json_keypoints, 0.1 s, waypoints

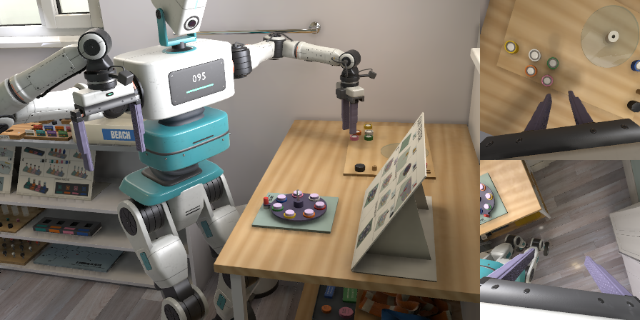R 262 -358 303, 0 0 -100, 0 -100 0, 128. L 232 615 71, 0 0 -100, 90 -44 0, 43. Base. Camera 1286 -889 748, -68 61 -40, 69 72 -7
{"right": {"points": [261.7, -358.6, 423.4, 261.7, -284.5, 303.5, 261.6, -432.5, 303.4]}, "left": {"points": [231.3, 614.4, 191.2, 260.0, 600.8, 71.3, 203.3, 628.8, 71.2]}, "base": [0.0, 0.0, 0.000]}

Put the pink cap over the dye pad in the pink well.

{"right": {"points": [262.3, -358.8, 424.5, 262.4, -284.8, 304.5, 262.3, -432.8, 304.5]}, "left": {"points": [224.2, 648.1, 186.7, 252.3, 634.7, 66.6, 195.5, 662.7, 66.9]}}
